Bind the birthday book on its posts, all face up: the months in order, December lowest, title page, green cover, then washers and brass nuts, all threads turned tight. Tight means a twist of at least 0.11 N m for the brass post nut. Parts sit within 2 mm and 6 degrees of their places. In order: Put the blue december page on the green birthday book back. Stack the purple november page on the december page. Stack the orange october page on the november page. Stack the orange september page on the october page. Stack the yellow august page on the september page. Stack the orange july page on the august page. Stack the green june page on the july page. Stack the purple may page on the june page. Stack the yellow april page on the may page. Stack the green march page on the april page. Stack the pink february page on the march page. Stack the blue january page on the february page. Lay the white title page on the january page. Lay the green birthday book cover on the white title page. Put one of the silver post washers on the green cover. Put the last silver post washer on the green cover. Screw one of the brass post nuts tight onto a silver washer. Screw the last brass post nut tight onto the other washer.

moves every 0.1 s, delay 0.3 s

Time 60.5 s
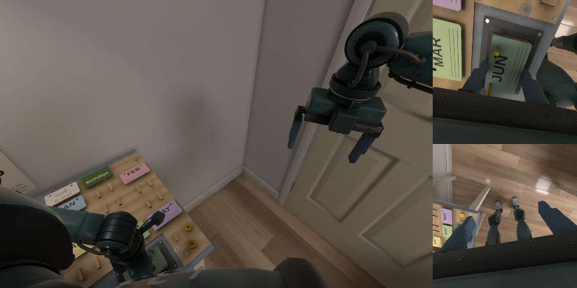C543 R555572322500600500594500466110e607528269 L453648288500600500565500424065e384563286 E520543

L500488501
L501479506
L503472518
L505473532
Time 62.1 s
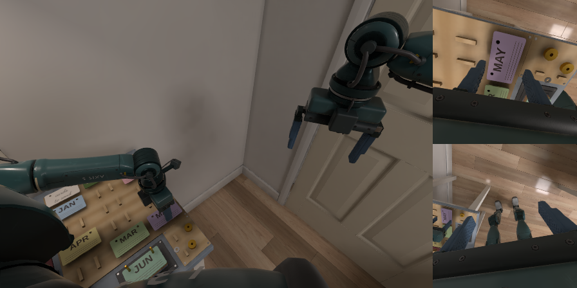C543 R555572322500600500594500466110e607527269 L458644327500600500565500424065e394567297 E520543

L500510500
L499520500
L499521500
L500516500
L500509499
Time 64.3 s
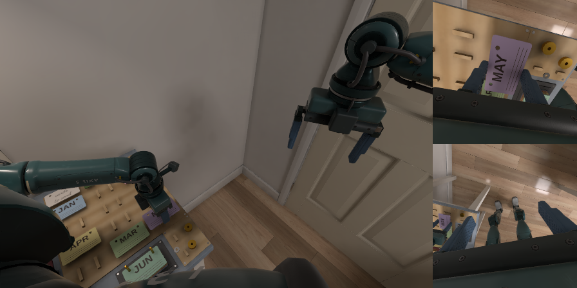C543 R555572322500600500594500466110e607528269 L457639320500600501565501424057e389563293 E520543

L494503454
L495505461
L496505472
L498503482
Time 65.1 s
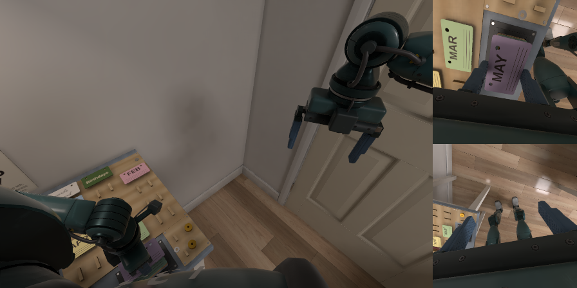C543 R555572322500600500594500466110e607528269 L453637288500600500565500424057e382558286 E520543

hold
L500505501
L500510500
L500512500
L500510500e503503503
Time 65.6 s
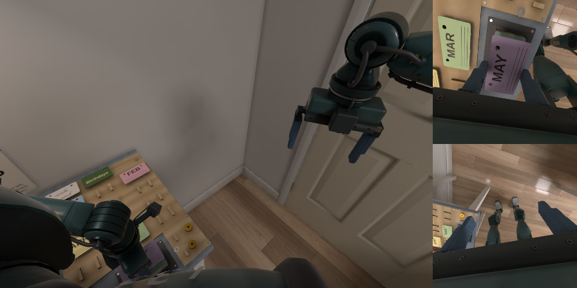C543 R555572322500600500594500466110e607527269 L453638288500600500565500424057e382558286 E520543

L500506500
hold
hold
hold
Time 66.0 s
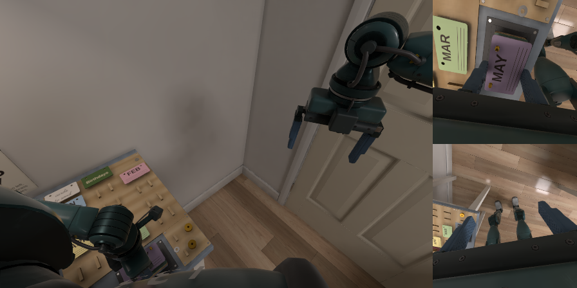C543 R555572322500600500594500466110e608527269 L453642288500600501565500424057e383560286 E520543

L500506500
L500512500
L500514500
L499511500
hold
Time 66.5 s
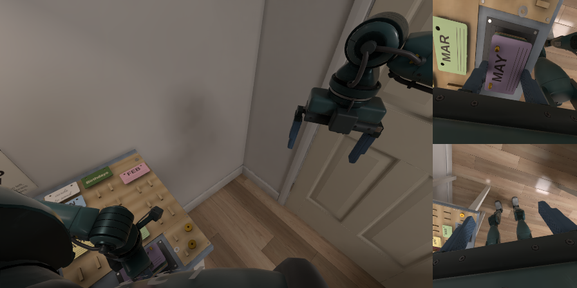C543 R555572322500600500594500466110e607528269 L453644288500600500565500424057e384561286 E520543

hold
L500501500500500500490
hold
hold
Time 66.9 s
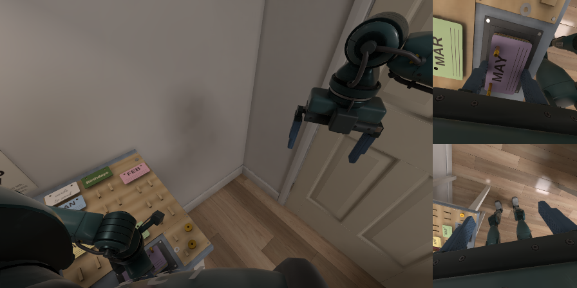C543 R555572322500600500594500466110e607528269 L453647288500600500565500424057e384562286 E520543

hold
hold
L500500500500500501510
L500500500500500501509
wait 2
L500495500
L500485500
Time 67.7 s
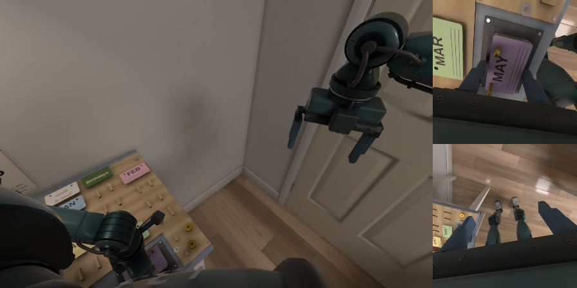C543 R555572322500600500594500466110e607528269 L453647288500600500565500424066e384563286 E520543

L492476503
L478471507
L464476511
L454489513500500499500
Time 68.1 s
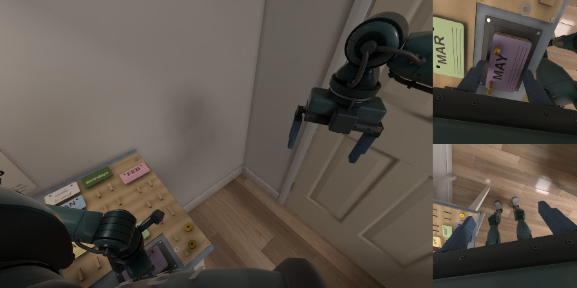C543 R555572322500600500594500466110e608527269 L453643288500600500565500424066e383559286 E520543

L448501515
L447507515
L448509515
L449510515
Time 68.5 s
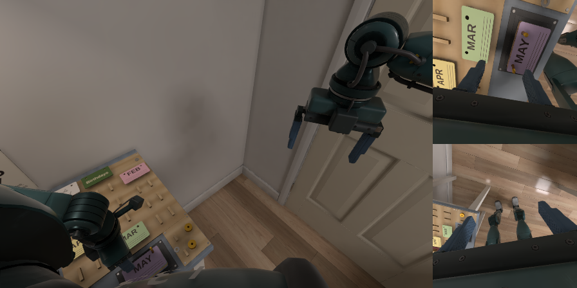C543 R555572322500600500594500466110e607528269 L437636293500600500565500424066e376536279 E520543

L452511515501500501500
L457510513
L466508509
L477505506500500500500
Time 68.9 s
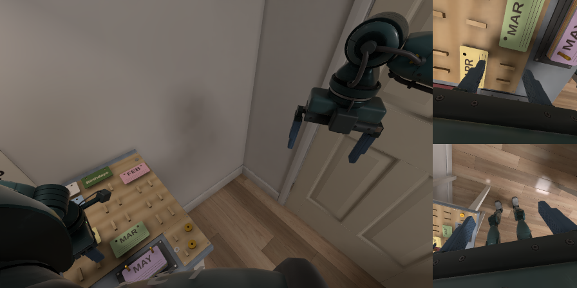C543 R555572322500600500594500466110e607527269 L415640299500600500565500424066e376525276 E520543

L488503504
L495501502
hold
hold
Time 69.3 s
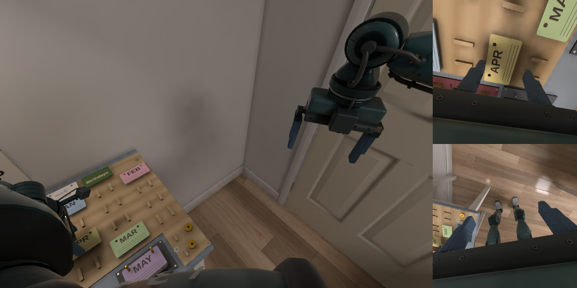C543 R555572322500600500594500466110e608528269 L402643303500600500565500424066e376523276 E520543

L501510499
L501520500499500500500
L500521500
L499516500
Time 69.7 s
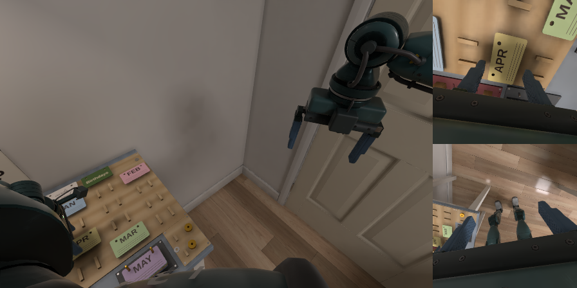C543 R555572322500600500594500466110e607528269 L401644303500600500565500424066e376524276 E520543

L500509499
hold
hold
hold
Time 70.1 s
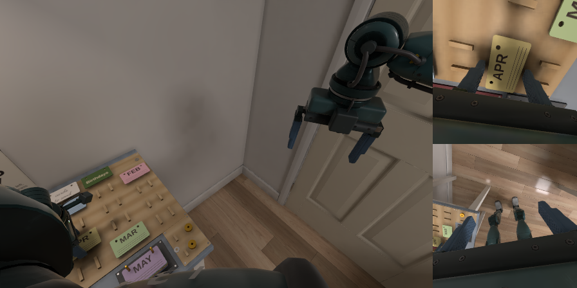C542 R554575326500600500594500465110e606530273 L400654307500600499565499424066e374534282 E520543

L500500500500500500483
hold
hold
hold
L501495500
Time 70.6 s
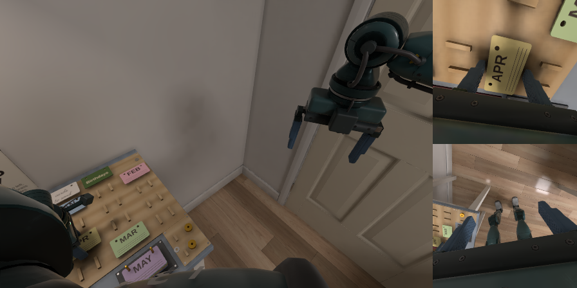C543 R555572322500600500594500466110e607528269 L402652303500600499565500424059e376531278 E520543

L502486500
L512480497
L528479492
L541481488
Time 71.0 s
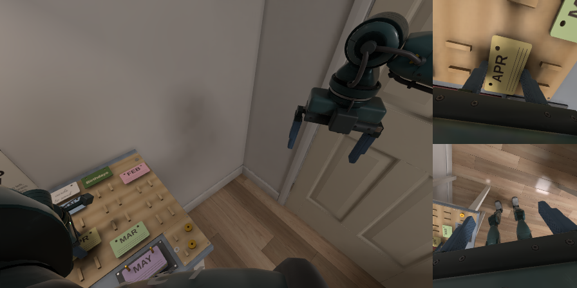C543 R555572322500600500594500466110e607527269 L402650303500600499565500424057e376529278 E520543

L546483487
L548486486
L550489486500500499500
L550492486
